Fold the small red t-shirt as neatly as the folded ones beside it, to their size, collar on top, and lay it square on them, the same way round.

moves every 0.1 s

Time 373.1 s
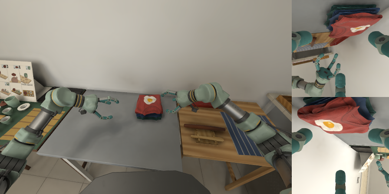C542 R535618366442567547424477440088t500448647i545526646m455526647e611596286 L453618357573560533447519582088t500552647i546474647m455474647e387605274

hold
hold
hold
hold
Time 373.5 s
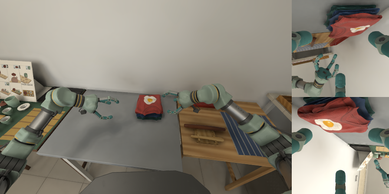C543 R535622369441566546425477438088t500448647i545526646m455526647e612600288 L453622359573560533446520582088t500552647i546474647m455474647e387609276

hold
hold
R499499499
R499500500
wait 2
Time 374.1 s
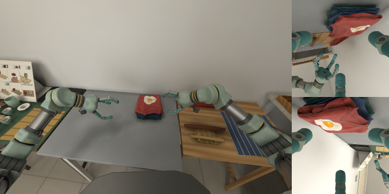C542 R535618366441566547425477438088t500448647i545526646m455526647e612596285 L453618357573560533447520582088t500552647i546474647m455474647e387605274

hold
R500498498t500499500m499500500 L500498498t500501500m499499500
R501496493t500497500i502502500m497502500 L499496495t500503500i502499500m497498500
R502494488t500496500i504502500m496502500 L498494492t500504500i503498500m496498500
R504492483t500495500i504503500m495503500 L497492489t500505500i504497500m495498500
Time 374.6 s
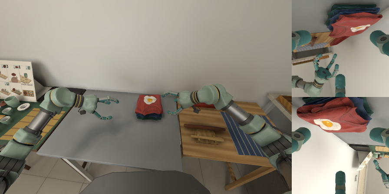C542 R535618364441566546425477438094t500445647i547527647m453527647e613596284 L453617356573560533447520582093t500555647i547473647m453473647e387605274

R504491481i503502500 L496491488
R504491480t500496500i504502500m496502500 L496491487t500505500i504498500m496497500
R504491480t500497500 L495492487m497498500
R504492481t500495500i505503500m495503500 L496492487t500505500i505497500m496497500
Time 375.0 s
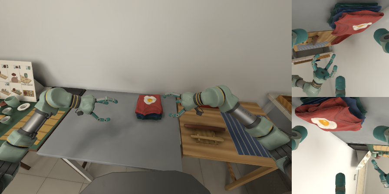C542 R537615359441566547425477439103t500440647i551530647m449530647e616595281 L452615352573560533447520582103t500560647i551470647m448470647e384604271

R503491481t500497500i503502500m497501500 L495491488t500502500i503498500
R504491481t500495500i505503500m495503500 L496491488t500505500i505497500m495497500
R503491480t500498500i502501500m498501500 L496491488t500502500i503499500m497499500
R504491480t500494500i505503500m495503500 L496491487t500506500i505497500m495497500
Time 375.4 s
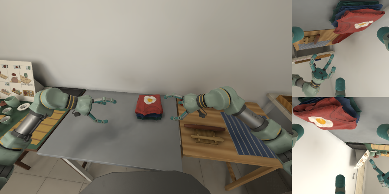C542 R538613353441566547425477439112t500436647i555532647m444532647e619594278 L450613349573560533447519582112t500564647i556468647m444468647e382603269

R504492481t500497500i502501500m498501500 L496491487t500503500i503499500m498499500
R504491481t500494500i506503500m494503500 L495491487t500506500i505497500m495497500
R503491481t500498500i503501500m498502500 L496491488t500503500i502498500m497498500
R504491481t500494500i506503500m494504500 L496491488t500506500i505497500m494497500
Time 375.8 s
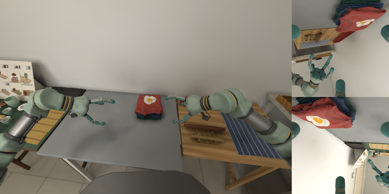C542 R539611348441566547425477439123t500431647i560534647m440535647e623593275 L449611345573560533447519582123t500570647i560465647m440465647e379602267

R503492481t500497500i502502500m498502499 L496491488t500502500i503498500m497498500
R504492480t500494500i506504500m494503499 L495492488t500506500i506497499m495497500
R504491480t500498500i502502500m498501500 L496491487t500503500i503499499m498499500
R504491480t500494500i505503500m494503500 L496491487t500506500i505497500m495497500
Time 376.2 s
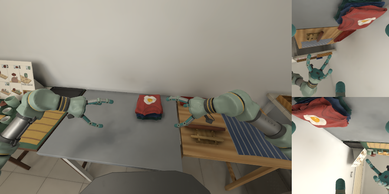C542 R540608342441566547425477439135t500425647i565538647m435538647e625592272 L448608342573560533447519582134t500576647i565463647m435462647e377601264

R504491481t500498500i502501500m498501500 L496491487t500502500i503499500m498499500
R503491481t500494500i505503500m495503500 L496491487t500505500i505497500m495497500
R503492482 L496492488t500504500
R502494486 L497494491
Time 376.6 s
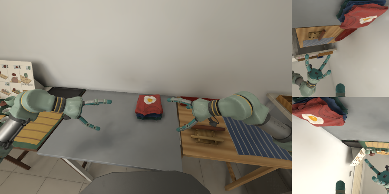C542 R541606337441566547425477439142t500419647i571541647m429541647e628590269 L446606338573560533447519582142t500582647i571459647m429459647e375600262

hold
hold
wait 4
L499498498
hold
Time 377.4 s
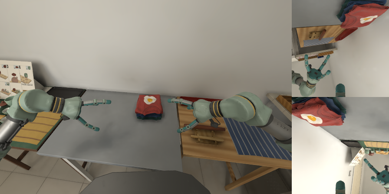C542 R541606335441566546425477438142t500418647i571541647m429541647e629589268 L446606338573560533447519582142t500582647i571459647m429459647e374599261

L499498499
hold
hold
hold
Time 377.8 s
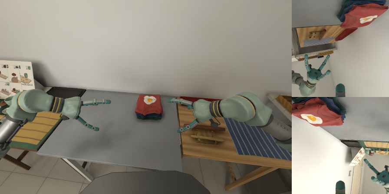C542 R541606336441566547425477438142t500418647i571541647m429541647e629589268 L446605338573560533447519582142t500582647i571459647m429459647e374599261

hold
hold
hold
hold
